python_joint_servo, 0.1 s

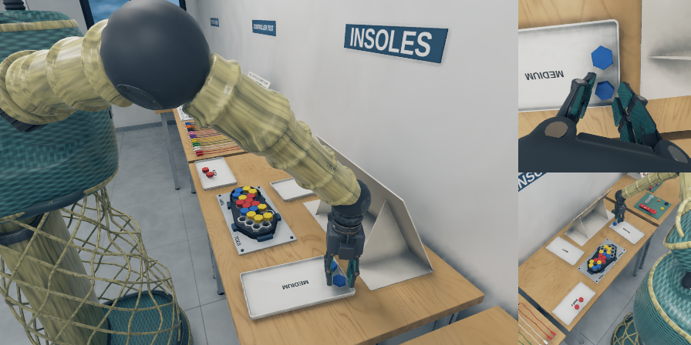R joints 118 57 21 93 -72 -47 -43, 687 -571 42, -1 0 -100, 88 -47 -1, 40. Torso joints 807. Base. Camera 329 -1034 641, 28 84 -47, 94 -34 -4
arm.servo_j([2.054, 1.001, 0.369, 1.617, -1.256, -0.812, -0.755])
arm.gripper.move(0.040)
torso.move(0.807)
base.move(0.000, 0.000, 0.000)

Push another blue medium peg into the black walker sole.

arm.servo_j([2.050, 1.000, 0.368, 1.616, -1.256, -0.807, -0.754])
